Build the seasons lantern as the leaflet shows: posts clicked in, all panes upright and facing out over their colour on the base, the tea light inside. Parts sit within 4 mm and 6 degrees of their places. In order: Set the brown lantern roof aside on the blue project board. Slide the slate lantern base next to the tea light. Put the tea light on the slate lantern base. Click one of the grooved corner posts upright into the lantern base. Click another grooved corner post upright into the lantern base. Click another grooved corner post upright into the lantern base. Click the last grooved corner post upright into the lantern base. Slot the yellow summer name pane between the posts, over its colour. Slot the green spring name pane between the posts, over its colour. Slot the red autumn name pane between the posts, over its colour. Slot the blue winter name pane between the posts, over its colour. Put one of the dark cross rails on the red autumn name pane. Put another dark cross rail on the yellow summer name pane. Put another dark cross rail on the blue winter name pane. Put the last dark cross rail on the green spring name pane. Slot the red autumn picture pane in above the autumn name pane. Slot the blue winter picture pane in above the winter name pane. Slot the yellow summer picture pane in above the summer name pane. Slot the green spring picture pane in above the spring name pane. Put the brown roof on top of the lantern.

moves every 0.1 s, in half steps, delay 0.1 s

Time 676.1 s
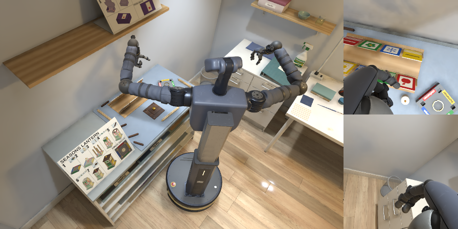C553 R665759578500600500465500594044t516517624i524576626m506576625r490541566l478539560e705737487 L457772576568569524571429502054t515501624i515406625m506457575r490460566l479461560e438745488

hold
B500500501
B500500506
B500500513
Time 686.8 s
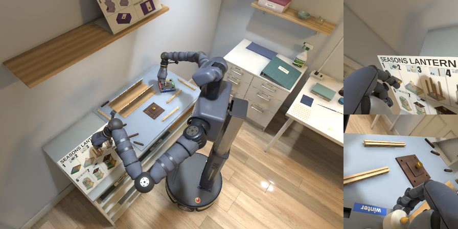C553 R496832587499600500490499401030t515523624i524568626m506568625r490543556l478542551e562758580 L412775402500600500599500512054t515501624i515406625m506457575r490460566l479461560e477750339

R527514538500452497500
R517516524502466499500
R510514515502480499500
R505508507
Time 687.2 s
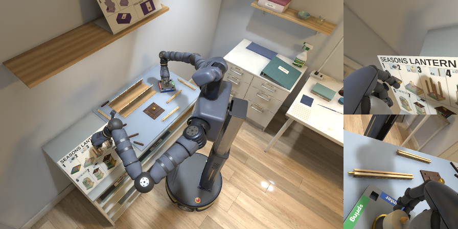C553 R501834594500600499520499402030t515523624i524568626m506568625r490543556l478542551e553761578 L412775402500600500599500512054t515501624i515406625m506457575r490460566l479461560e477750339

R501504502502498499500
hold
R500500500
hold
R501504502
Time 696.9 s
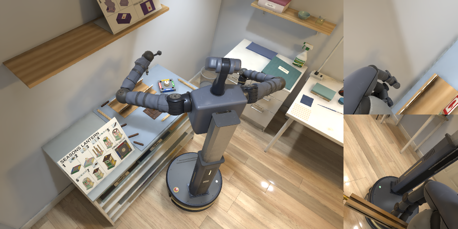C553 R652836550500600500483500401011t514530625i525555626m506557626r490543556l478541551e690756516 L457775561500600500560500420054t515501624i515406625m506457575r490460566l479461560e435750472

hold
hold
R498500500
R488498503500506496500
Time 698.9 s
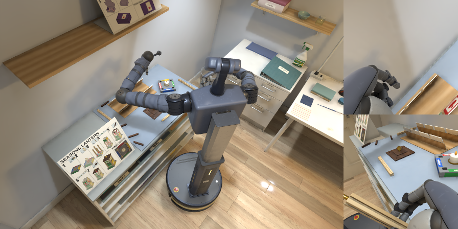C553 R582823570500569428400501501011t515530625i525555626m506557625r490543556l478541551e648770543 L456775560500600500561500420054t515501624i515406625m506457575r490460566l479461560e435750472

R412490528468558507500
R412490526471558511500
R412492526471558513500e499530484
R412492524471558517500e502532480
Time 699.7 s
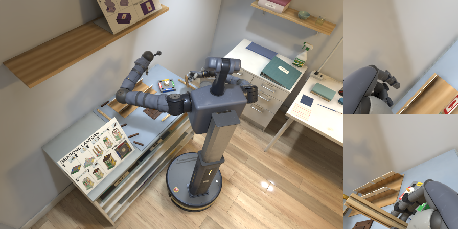C553 R541817581428528436434501575011t515530625i525555626m506557625r490543556l478541551e642784537 L456775560500600500561500420054t515501624i515406625m506457575r490460566l479461560e435750472

R409490516484558527500
R419498513488552527500
R433506512492544523500e428570432
R455512508495532514500
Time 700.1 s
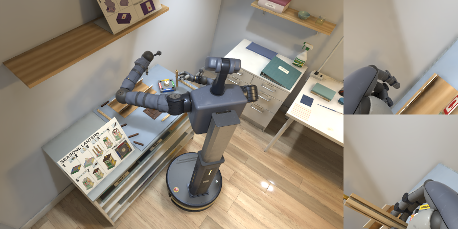C553 R521815586406506467467501594011t515530625i525555626m506557625r490543556l478541551e633798526 L456775560500600500561500420054t515501624i515406625m506457575r490460566l479461560e435750472

R474512504499518508500
R490506501500508504500
hold
R502500500
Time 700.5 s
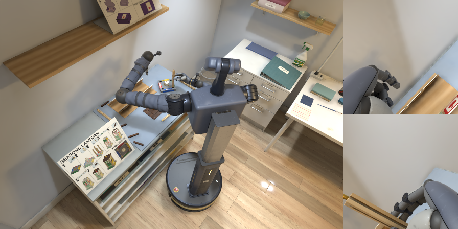C553 R516817587402500479479502598011t515530625i525555626m506557625r490543556l478541551e623805518 L456775560500600500561500420054t515501624i515406625m506457575r490460566l479461560e435750472

hold
hold
hold
R500502500494500501500
R500506502490500499500
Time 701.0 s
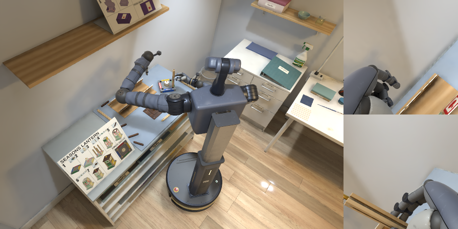C553 R516817588402500479479501598011t515530625i525555626m506557625r490543556l478541551e623805518 L456775560500600500561500420054t515501624i515406625m506457575r490460566l479461560e435750472

R500510502492498499500
R500514500
R500516500
R500516500
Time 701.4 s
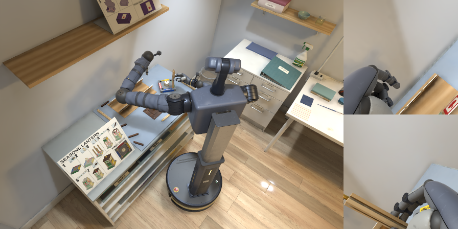C553 R516819588403499478478507597011t515530625i525555626m506557625r490543556l478541551e623805519 L456775560500600500561500420054t515501624i515406625m506457575r490460566l479461560e435750472

R500512500
R502508500
R502504500
hold
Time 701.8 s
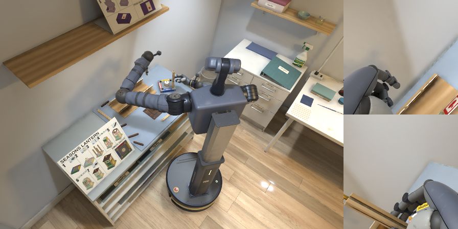C553 R516822588403499478478507597011t515530625i525555626m506557625r490543556l478541551e621805518 L456775560500600500561500420054t515501624i515406625m506457575r490460566l479461560e435750472

hold
hold
R500506500t504524492i496487495m500490495r500499501l501500501
R500510500t506537483i495481491m499484491r500499502
R500516498t507544477i494477488m499480488r500500501
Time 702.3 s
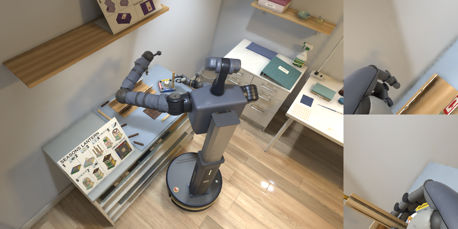C553 R516822588403499478478507597011t515530625i524555626m506557625r490543556l478541551e621806517 L456775560500600500561500420054t515501624i515406625m506457575r490460566l479461560e435750472

R500518498i495476488m499480488
R500524498r500501499l500500499
R502526500
hold
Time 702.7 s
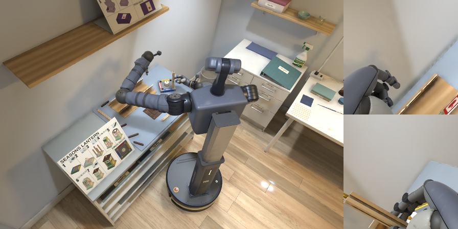C553 R516824588403498478477506597009t516532625i525555626m507556625r490543557l479541552e618806517 L457774560500600500561500420054t515501624i515406625m506457575r490460566l479461560e435750472

hold
hold
R504512500t502536483i494479490m498484492r500500499
R504504500t500529488i495483492m498488494l500501499
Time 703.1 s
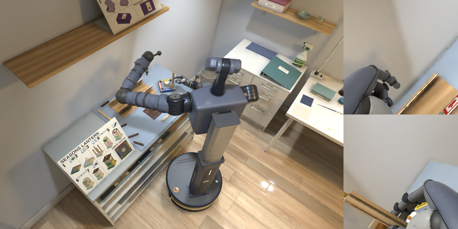C553 R516824588403498478477506597009t518532625i525556626m508557625r490543556l478541551e617806516 L457775560500600500561500420054t515501624i515406625m506457575r490460566l479461560e435750472

R502494500t499522492i496486494m497492496
R500488500t499518494i497488495m496493497
R500488500t500515496i497490497m498494498
Rt501514496i498491497m499495498
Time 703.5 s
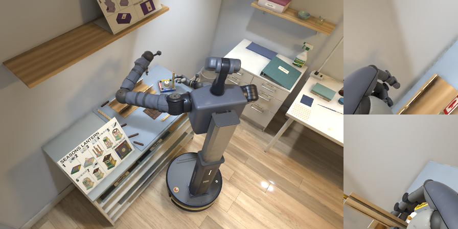C553 R516823588403499478478507597011t515530625i525555626m507557625r490543555l478542550e620806517 L456775560500600500561500420054t515501624i515406625m506457575r490460566l479461560e435750472

Rt501513497i498492497l500500501
Rt501512497i498493497m500496498
Rt501511497
Ri499494498m499497499r500500501
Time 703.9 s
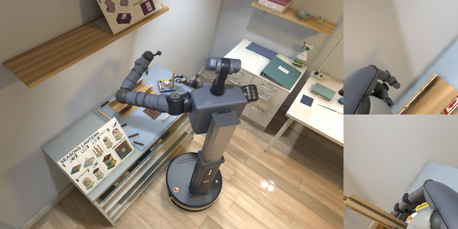C553 R516822588403499478478507597011t515529625i524555626m507557625r490543555l478542551e620806517 L456775560500600500561500420054t515501624i515406625m506457575r490460566l479461560e435750472

Rl501499501
R502500502t501510498i499495498r500499501
Rr500499501
hold
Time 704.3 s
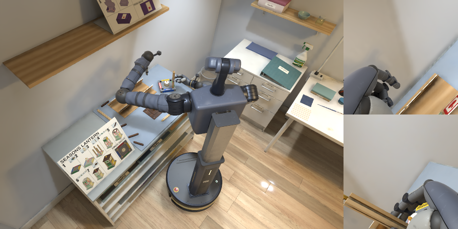C553 R516822588403499478478507597012t515529625i524555626m506557626r490543557l478541552e620806517 L456775560500600500561500420054t515501624i515406625m506457575r490460566l479461560e435750472

Rr499500501l500500501
hold
Rt502520494i498490496m500492496r500500502l501499502
Rt504533486i496483493m499486492l501499501
Rt506544477i495477489m498480489r500500499l501500500
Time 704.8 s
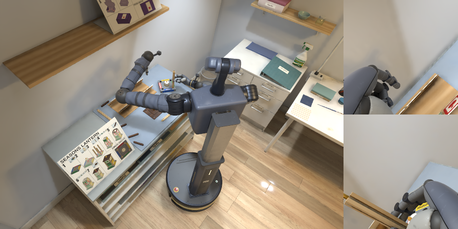C553 R517822588403499478478507597011t515530625i524555626m506557625r490542559l478541553e620806517 L456775560500600500561500420054t515501624i515406625m506457575r490460566l479461560e435750472

Ri495477489l500501498
Rr500501498
Rm497480489r500501498
R500504500i495476488
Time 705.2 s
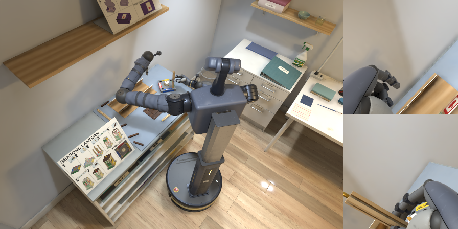C553 R516822588403499478478507597009t515532624i523556626m508557625r490543557l478541552e620806517 L456775560500600500561500420054t515501624i515406625m506457575r490460566l479461560e435750472

R500510500
R500516498
R500520500
R502526500
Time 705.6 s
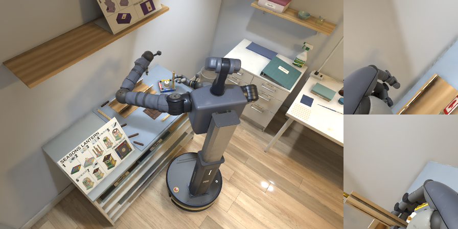C553 R516823588403499478478507597009t515532624i524556626m507557625r490543556l478541552e619806517 L456775560500600500561500420054t515501624i515406625m506457575r490460566l479461560e435750472

R502532500
R502534498
hold
hold
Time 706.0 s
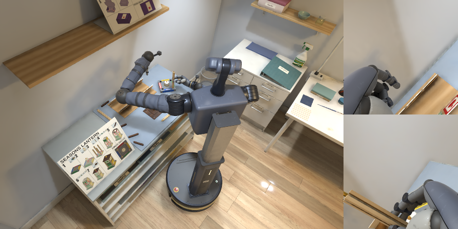C553 R516824588403497477477505597009t518532624i525556626m507557625r490543556l478541552e616806516 L457774560500600500560500420054t515501624i515406625m506457575r490460566l479461560e435750472

hold
R502522502t502536483i495480491m498483491l500501499
R502514502t500529488i496484493m498487493r500501499
R502506502t499522492i499487495m498490495
R502498500t498518494i501489496m498492496e519498506
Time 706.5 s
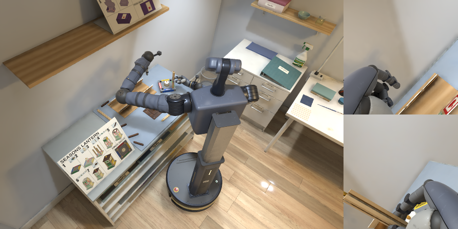C553 R516825588403498477477506597010t519532625i521556626m508557625r490543556l478542551e617806516 L457775560500600500561500420054t515501624i515406625m506457575r490460566l479461560e435750472

R502490500t497516496i498491497m499493497e517496509
R500486500t497514496i498492497m499495497e511496507
R500486500t499513497i499493498m499495498r500499500
Rt501512497i499494498m500496498
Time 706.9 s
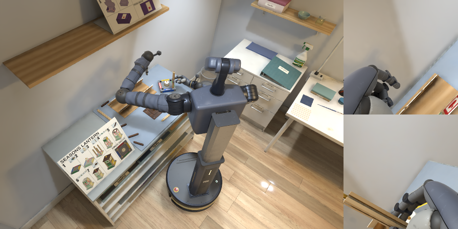C553 R516824588403499478478507597011t516530625i524555626m506557626r490544555l478542551e620806517 L456775560500600500561500420054t515501624i515406625m506457575r490460566l479461560e435750472

Rt503511497
R500496500t505511497r499500501l501499501
Rt504508498i499496499m500497499r500500501
Rt501503500i500499500m500499500r501500500l500501500
R502496500t500499500i500501500m500501500r500500499l500501499
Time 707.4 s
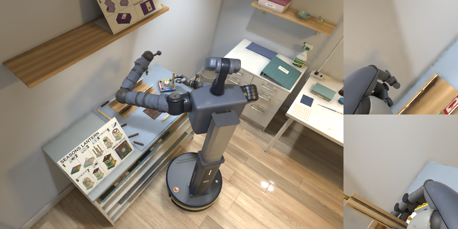C553 R516823588403499478478507597012t514529625i524556626m506557626r490543556l478542551e620806517 L456775560500600500561500420054t515501624i515406625m506457575r490460566l479461560e435750472

Rt500498500i500502500m500502500r500500499
R506502501t500497500i500504500m500504500
R512504503t500496500i500505500m500505500
R520504504t501491499i500514499m500512499r500500503l500500503
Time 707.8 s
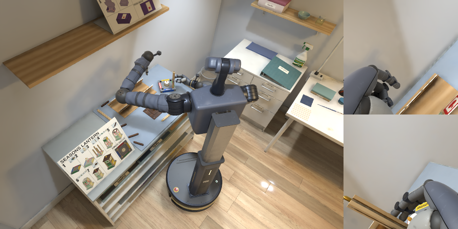C553 R517822588403499478478507597018t513526625i524559626m506560626r490543556l478542550e621806518 L456775560500600500560500420054t515501624i515406625m506457575r490460566l479461560e435750472

R533502507t501493499i499514499m500512499r500499504l500499504
R543502508t501497499r500498507l501497506
R539500507t501500500r499499503l500498503
R527500506i500501500r499500502
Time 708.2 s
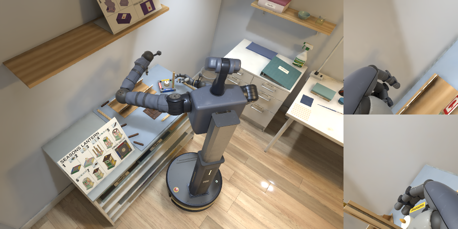C553 R523823590403499478478507597038t514520624i524572625m506572625r491542560l478541555e625806517 L456775560500600500560500420054t515501624i515406625m506457575r490460566l479461560e435750472

R512500503r500500502l501499503
Rr500500502
Rr500500502
Rr500500502l500500501
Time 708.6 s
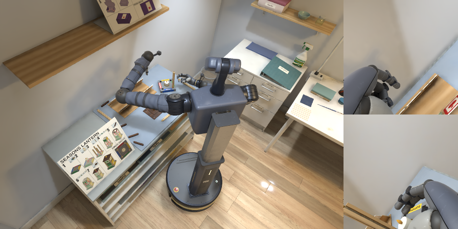C553 R527823590402499478478507597038t515520624i523573625m506573625r490541564l479539559e628806517 L456775560500600500561500420054t515501624i515406625m506457575r490460566l479461560e435750472

hold
Rr500499501
Rr500499501e485508485
Re476514478
Re474516476
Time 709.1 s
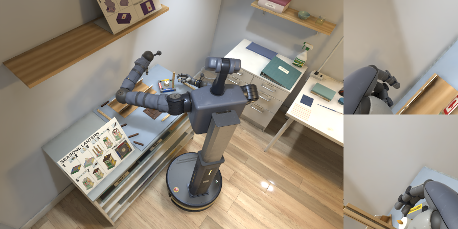C553 R527823590403499478478507597038t515520624i523573625m506573625r490540566l478539559e626806516 L456775560500600500561500420054t515501624i515406625m506457575r490460566l479461560e435750472

Re474514478
hold
Re489504491
hold
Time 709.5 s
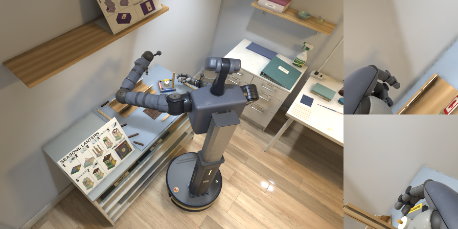C553 R527823590403499478478507597038t515520624i523573625m506573625r490540566l478539559e622809512 L456775560500600500561500420054t515501624i515406625m506457575r490460566l479461560e435750472

R500500500
hold
hold
R500484500
R500466500
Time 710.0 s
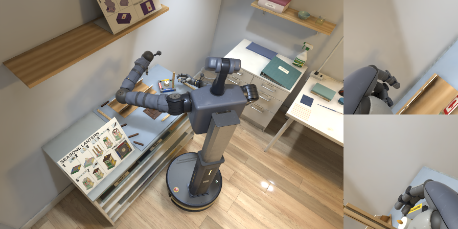C553 R527823590403499478478507597038t515520624i523573625m506573625r490540566l478539559e621809511 L456775560500600500561500420054t515501624i515406625m506457575r490460566l479461560e435750472

R500436496502500498500
R499410492501498494500
R497396484503494490500
R494398474505492486500e590422582
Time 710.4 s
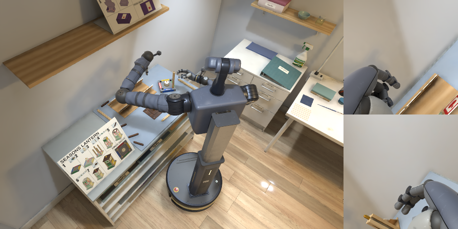C553 R526810590403501477478507597038t515520624i523573625m506573625r490540566l479539559e629807515 L456775560500600500561500420054t515501624i515406625m506457575r490460566l479461560e435750472

R490422461506490479500e580410583
R487448449507486471500e551426560
R482474435511482463500e519462528
R477502420518480454500
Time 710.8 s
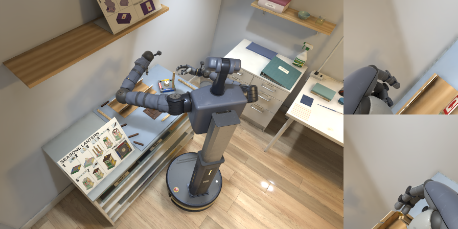C553 R524794580407521469470505595038t515520624i523573625m506573625r490540566l479539559e645791530 L456775560500600500561500420054t515501624i515406625m506457575r490460566l479461560e435750472

R474532408523476448500
R471550404527474445500
R471560402529476445500
R471566402531476447500
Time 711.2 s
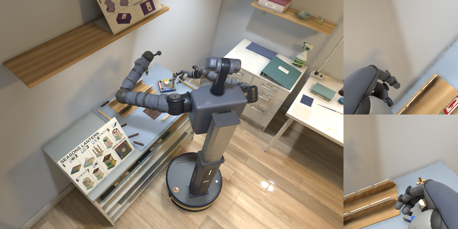C553 R519802560429559462455503589038t515520624i523573625m506573625r490540566l479539559e642788533 L456775560500600500561500420054t515501624i515406625m506457575r490460566l479461560e435750472

R469566400532476449500e439494517
R469570400534476449500
R471572402536476453500
R471576404536478455500
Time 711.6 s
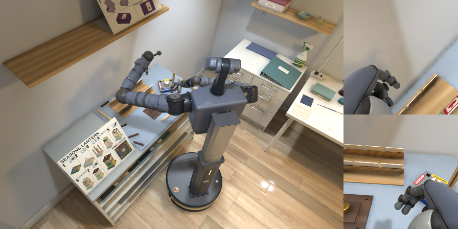C553 R515816542458586469443502582038t515520624i523573625m506573625r490540566l479539559e630788536 L456775560500600500561500420054t515501624i515406625m506457575r490460566l479461560e435750472

R474578408535480459500
R476576416533482465500e412512478
R482566429530484471500e424508477
R488546451520490480500
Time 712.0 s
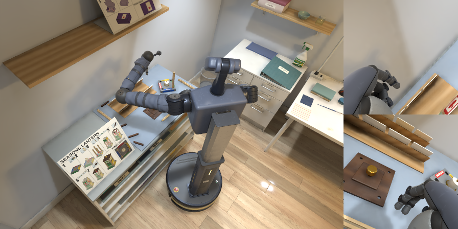C553 R511833523490599490432500573038t515520624i523573625m506573625r490540566l479539559e611791533 L456775560500600500561500420054t515501624i515406625m506457575r490460566l479461560e435750472

R493526470511494489500
R497512488
hold
R500500500500500500500
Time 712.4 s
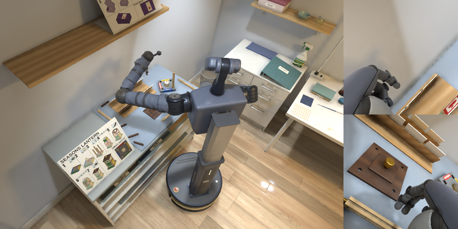C553 R509840516500600500428500569038t515520624i523573625m506573625r490540566l479539559e603792530 L456775560500600500561500420054t515501624i515406625m506457575r490460566l479461560e435750472

hold
hold
hold
R502506500t500503500i500497500m500498501
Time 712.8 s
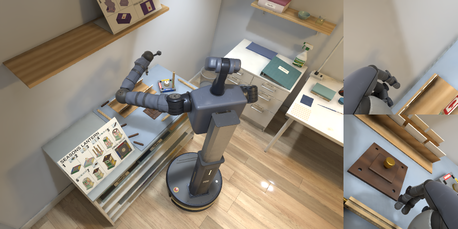C553 R509840516500600500428500569038t515520624i523573625m506573625r490540566l479539559e603792529 L456775560500600500561500420054t515501624i515406625m506457575r490460566l479461560e435750472

R502516500t500505500i500495500m500496501
R502528500t500505500i500495500m500495500
R500532500500498500500t500505500i500495500m500494500
R500528498t500504500i500495500m500494500
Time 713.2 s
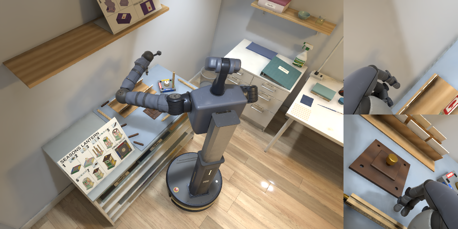C553 R509844516500600500428500569029t515525624i523568625m506569625r490540566l479539559e603793529 L456775560500600500561500420054t515501624i515406625m506457575r490460566l479461560e435750472

R502522498t500504500i500495500m500495500
R502512500t500504500i500495500m500494500
Rt500504500i500495500m500494500
Rt500505500i500495500m500494500
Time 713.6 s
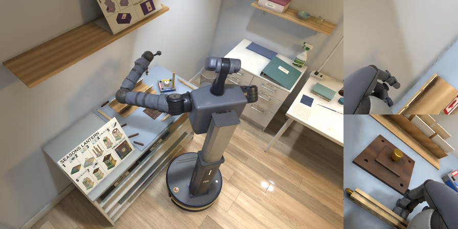C553 R509848516500600500427500569017t515530625i524562626m506562626r490540566l479539559e604795527 L456775560500600500561500420054t515501624i515406625m506457575r490460566l479461560e435750472

Rt500505500i500494500m500494500
Rt500500499i500496500m500500499
Rt500510497i499496498m500495497r500500499
Rt501519494i498493497m499492496r500500497l501500497
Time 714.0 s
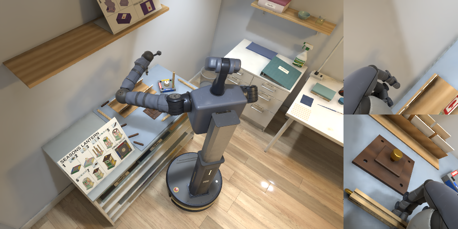C553 R509848516500600500427500569013t515530625i524558626m506558626r490540566l479539559e604795527 L456775560500600500561500420054t515501624i515406625m506457575r490460566l479461560e435750472

Rt503525491i498490496m499489495
Rm499489495r500500497
Ri498489496m499488495r500500497l501501497
Re497494506
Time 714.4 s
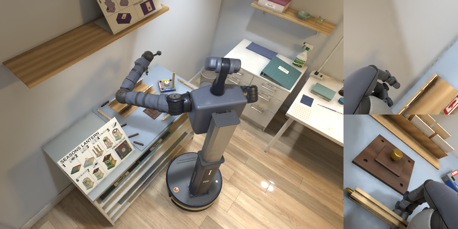C553 R509848516500600500427500569010t515533624i523558626m506558625r490540562l479539556e604795527 L456775560500600500561500420054t515501624i515406625m506457575r490460566l479461560e435750472

Rt502522492r500500497l500500498e491480517
R498498500i499488495r500501497l500500498e484468525
Re484468524
hold
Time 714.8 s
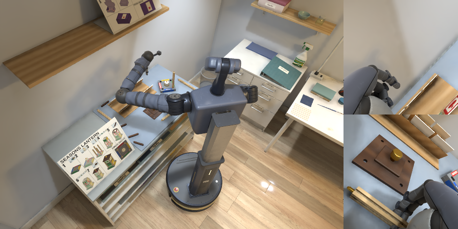C553 R509848516500600500427500569010t515533624i524558625m505558626r490540559l479540553e602791530 L456775560500600500561500420054t515501624i515406625m506457575r490460566l479461560e435750472

Rr500501498l500501499
hold
R502500500
Rr499501499l500501499
Rt502521492i497490496m500489495
